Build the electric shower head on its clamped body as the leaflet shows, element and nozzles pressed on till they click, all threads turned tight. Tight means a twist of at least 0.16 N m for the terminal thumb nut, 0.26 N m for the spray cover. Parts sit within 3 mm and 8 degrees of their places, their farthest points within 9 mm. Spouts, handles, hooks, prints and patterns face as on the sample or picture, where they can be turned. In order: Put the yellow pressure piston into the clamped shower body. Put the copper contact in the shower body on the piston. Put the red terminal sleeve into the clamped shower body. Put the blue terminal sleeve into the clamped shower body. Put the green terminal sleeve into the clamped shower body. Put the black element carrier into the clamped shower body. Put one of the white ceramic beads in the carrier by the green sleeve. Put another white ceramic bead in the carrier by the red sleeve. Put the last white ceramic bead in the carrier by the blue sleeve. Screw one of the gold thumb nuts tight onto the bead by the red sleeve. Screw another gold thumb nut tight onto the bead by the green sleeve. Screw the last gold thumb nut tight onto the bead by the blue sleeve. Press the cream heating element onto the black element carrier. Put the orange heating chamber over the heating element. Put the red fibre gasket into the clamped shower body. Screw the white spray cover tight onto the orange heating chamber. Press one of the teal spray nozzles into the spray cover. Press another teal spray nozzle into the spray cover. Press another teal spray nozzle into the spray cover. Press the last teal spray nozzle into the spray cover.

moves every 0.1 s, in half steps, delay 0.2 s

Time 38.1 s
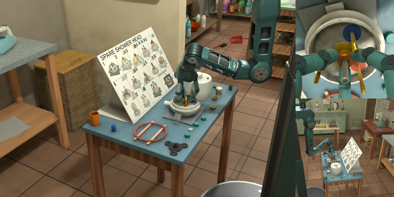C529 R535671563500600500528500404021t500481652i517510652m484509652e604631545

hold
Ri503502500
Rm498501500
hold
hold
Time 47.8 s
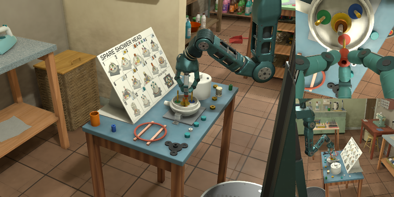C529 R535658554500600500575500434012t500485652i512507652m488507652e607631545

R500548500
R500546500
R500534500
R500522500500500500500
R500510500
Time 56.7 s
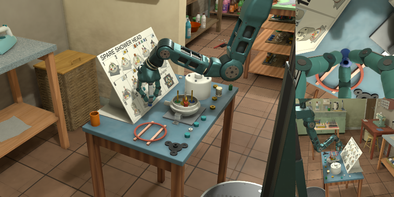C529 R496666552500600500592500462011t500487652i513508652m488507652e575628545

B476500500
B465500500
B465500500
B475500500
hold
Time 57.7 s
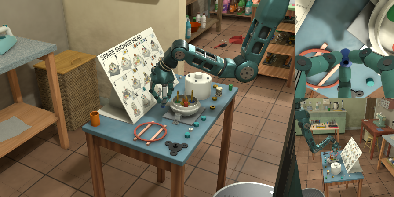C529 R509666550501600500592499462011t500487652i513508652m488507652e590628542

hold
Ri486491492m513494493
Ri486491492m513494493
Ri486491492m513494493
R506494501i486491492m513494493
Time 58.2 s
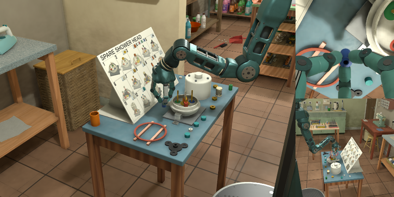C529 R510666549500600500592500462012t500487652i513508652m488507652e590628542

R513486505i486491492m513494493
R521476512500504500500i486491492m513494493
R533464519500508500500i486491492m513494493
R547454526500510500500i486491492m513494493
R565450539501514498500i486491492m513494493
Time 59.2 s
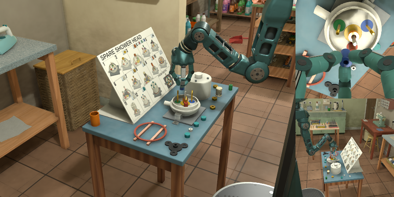C529 R535651563499600500584501446011t500487652i513508652m488507652e604631543

R530516517501508498500i487491492m513494493
R510516506i487491492m513495493
R502510501i486491492m513495493
Ri486491492m513495493
Ri487491492m513495493
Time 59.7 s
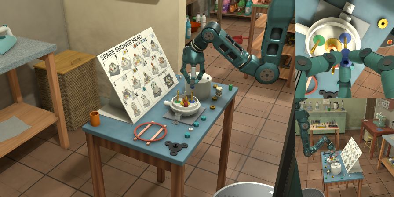C529 R543654567500600500580500441011t500487652i513508652m488507652e611631542

Ri487491492m513495493
R500504500i487491492m513495493
R499510502t501509495i486491492m513495493
R499516502t501509495i486491492m513495493
R500520500t501509495i487491492m513495493
R500526500t501509496i487491492m513495494
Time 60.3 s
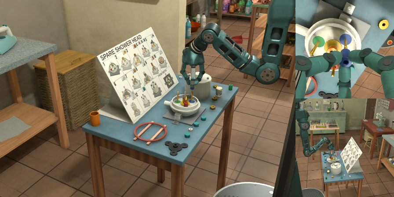C529 R543656568500600500581500441011t500487652i513508652m488507652e612631542

R500536500t501509496i487491492m513495494
R500546500t501509496i487491492m513495494
R500550500t501509496i487491492m513495493
R500544500i487491492m513495493
R500532500500500500500t501509495i487491492m513495493
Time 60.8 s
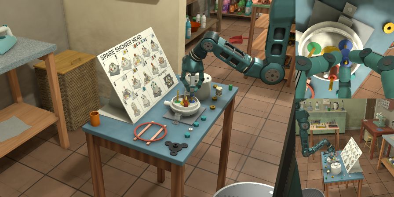C529 R543666567500600500581500441012t500487652i513508652m488507652e617631540

R500518500t501509495i487491492m513495493
Ri486491492m513495494
R500502500t501509496i487491492m513495494
Rt501509496i487491492m513495493
Rt501509496i486491492m513495493
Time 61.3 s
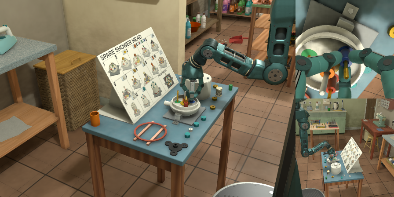C529 R543671567500600500581500441011t500487652i513508652m488507652e618631540

Rt500506497i492494495m508497496
Rt500501499i498499499m501499499
Rt500499500i501500500m499500500
Rt500499500i501501500m499501500
Rt500498500i501501500m498501500
Rt500497500i502501500m498501500
Rt500494500i505503500m496503500
Ri504502500
Rt500496500m497502500
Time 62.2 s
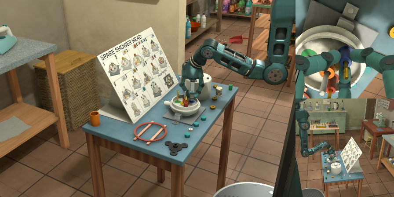C529 R543671567500600500581500441019t500483652i516509652m485509652e618631540

Ri503502501
hold
Ri503502501
hold
Ri504502501
hold
R500496500
R500484500i504502502
R500470500i501501501
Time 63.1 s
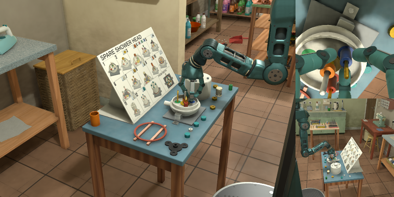C529 R543670567500600500581500441028t500478652i520511652m481511652e618631540

R500452500i499499500
R503446502500502500500i498499499
R513454510498510499500
R527468522498518499500
R547482538500526500500
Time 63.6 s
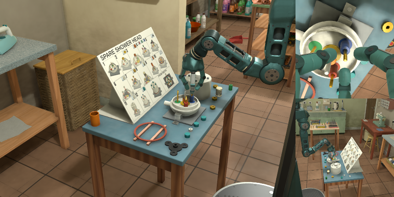C529 R544659568500600500579500438028t500478652i520512652m481511652e615631541

R565494552500532500500
R575502563501536498500
R579508567501538498500
R580514570501540498500
R579518572501540498500
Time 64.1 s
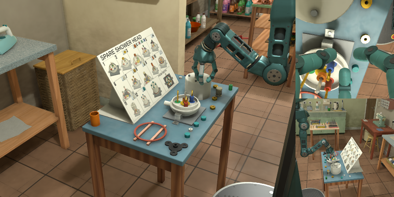C529 R561658582500600499557500418028t500478652i520511652m481511652e620631537

R579522572501540498500
R577524571503540499500
R576528570503540499500
R576532570501540498500
R574536569501538498500
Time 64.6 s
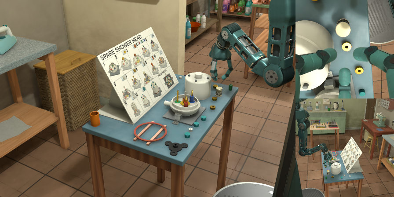C529 R582663601499600499523499403028t500478652i520511652m481511652e618631532

R570538564501534498500
R557540555503532499500
R542538540503526499500
R522532522502518497500
R507524508
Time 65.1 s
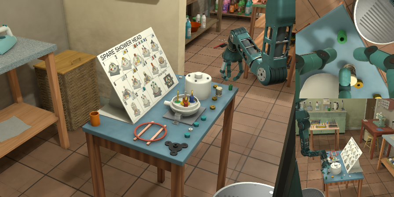C529 R598673616499600499493499400028t500478652i520511652m481511652e614631536

R499512502501502498500
R500504500
hold
hold
R501514498
R501526498502502501500
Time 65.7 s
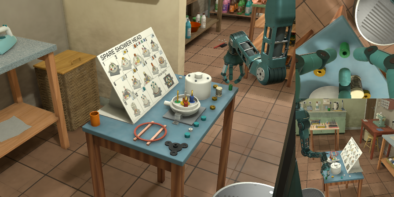C529 R599677617501600500489500401028t500478652i520511652m481511652e613631537

R500530500
R500526500500500500500
R500516500
hold
hold
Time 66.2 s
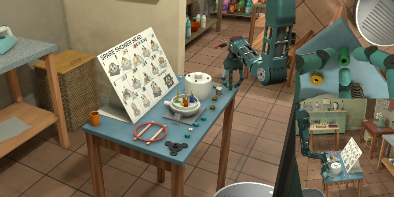C529 R599683617500600500489500401028t500478652i520511652m481511652e614631535

hold
Rt500504500i496498500m504498500
hold
Rt500504500i496498500m504498500
Rt500504500i496498500m504498500
Rt500504500i496498500m504498500
Rt500504500i496498500m504498500
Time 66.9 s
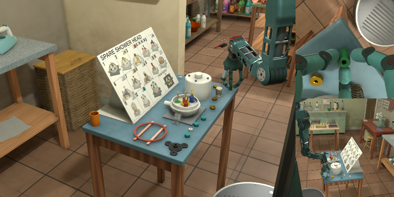C529 R599683617500600500489500401019t500482652i516509652m485509652e614631535

Rt500499500i499500500m501500500
Rt500503498i495497497m506497497
Rt500508496i490494494m511494494
Rt500511495i487492492m514492492
hold
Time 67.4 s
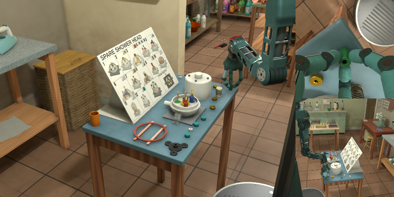C529 R599683617500600500489500401013t500485652i513508652m487507652e614631535

hold
R500486500i488493494
R497472498500496500500
R485458489500488500500
R473448478500478500500
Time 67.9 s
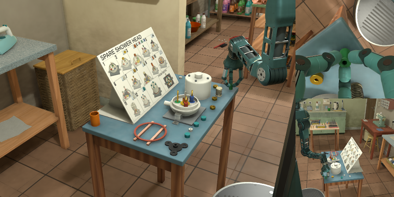C529 R599680616500600500489500401012t500486652i512507652m487507652e614631536

R454440463500472500500
R439440450499470502500
R429444442499468502500
R425450442498468499500
R420456442498466499500
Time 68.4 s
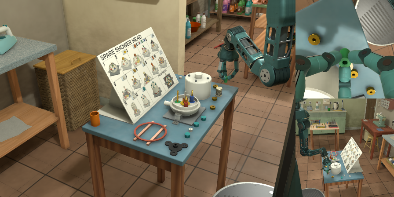C529 R586665606500600501514501401012t500486652i512507652m487507652e616631533

R418460442499466502500
R415466443499466502500
R413472442497464501500
R409480442497464501500
R406486443499464502500
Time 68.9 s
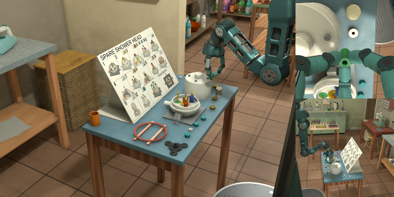C529 R564655591501600501544500410012t500486652i512507652m487507652e616631539

R405490445499464502500
R408492444497466501500
R410492443497468501500
R416492446499468502500
R429496456499472502500t500509496m513491492
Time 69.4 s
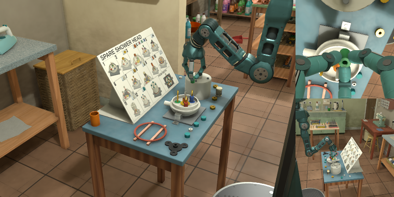C529 R540652575501600500570500429012t500486652i512507652m487507652e604631544

R444502464499476502500
R466508479499484502500
R485514489499490502500
hold
hold
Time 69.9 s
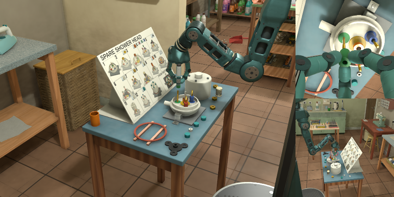C529 R527653567500600500583500444012t500486652i512507652m487507652e597630545

hold
hold
R499508502
R501516503i488494494m513491492
R501520503
R502522501m513491492
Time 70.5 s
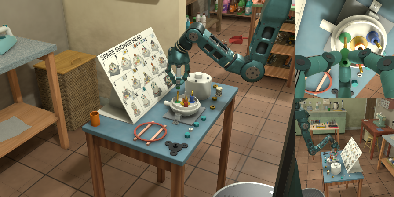C529 R527655567500600500583500444012t500486652i512507652m487507652e598630545

R500534500m513491492
R500546500i488494494m513491492
R500550500m513491492
R500546500m513491492
R500534500m513491492
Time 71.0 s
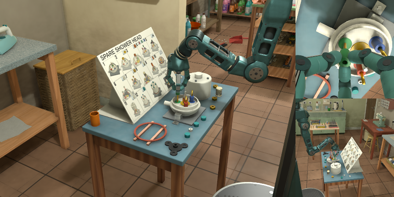C529 R527664568500600500583500444012t500486652i513507652m487507652e602631544

R500522500m513491492
R500510500m513491492
Ri488494494m513491492
R500500500i488494494m513491492
Ri488494494m513491492
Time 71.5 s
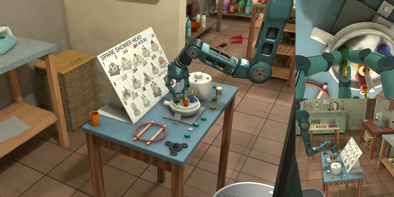C529 R527671568500600500583500444012t500486652i513507652m487507652e604631544

Rt500507497i491495495m510493494
Rt500502499i497498499m504497498
Rt500499500i501500500m499500500
Rt500499500i501501500m499501500
Rt500498500i501501500m499501500
Rt500498500i502501500m498501500
Rt500495500i504503500m495503500
Rt500494500
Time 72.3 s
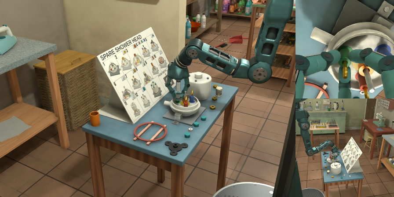C529 R527670568500600500583500444016t500484652i514508652m485508653e604631543

Rt500494500i503502500
Rt500497500
Rt500500501
hold
Rt500501500
